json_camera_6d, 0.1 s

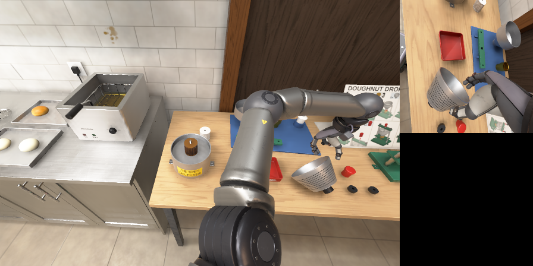R 445 74 585, 31 90 31, -42 -17 89, 53, tips 13 6 104, 20 72 105, 6 72 105, -8 34 55. Base. Head -61 45. Camera 647, 0 -71 -71
{"arm": {"position": [0.445, 0.074, 0.585], "rotation": [-0.855, 0.408, -0.321, -0.415, -0.168, 0.894], "gripper": 0.053, "thumb": [0.013, 0.006, 0.104], "index": [0.020, 0.072, 0.105], "middle": [0.006, 0.072, 0.105], "ring": [-0.008, 0.034, 0.055]}, "base": [0.000, 0.000, 0.000], "head": [-1.059, 0.784]}

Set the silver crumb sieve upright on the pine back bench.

{"arm": {"position": [0.460, 0.076, 0.557], "rotation": [-0.937, 0.317, -0.143, -0.272, -0.412, 0.869], "gripper": 0.054, "thumb": [0.013, 0.007, 0.104], "index": [0.020, 0.072, 0.105], "middle": [0.006, 0.072, 0.105], "ring": [-0.009, 0.033, 0.055]}, "base": [0.000, 0.000, 0.000], "head": [-1.058, 0.784]}
